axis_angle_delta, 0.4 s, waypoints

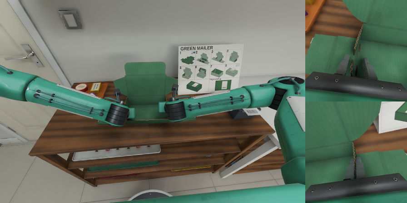R 585 -122 50, 77 -1 -64, -2 -100 0, 3. L 553 103 38, 67 2 -75, -3 -100 -5, 37. Base. Head -5 45. Camera 136 -7 528, 71 -6 -71, -8 -100 0

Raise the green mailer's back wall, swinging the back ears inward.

right position: 0.0 0.1 -0.2; rotation: -0.14 0.26 0.96 0.5; gripper: 0.5
left position: 1.6 -0.1 -0.5; gripper: 3.5
base: 0.0 0.0 0.0
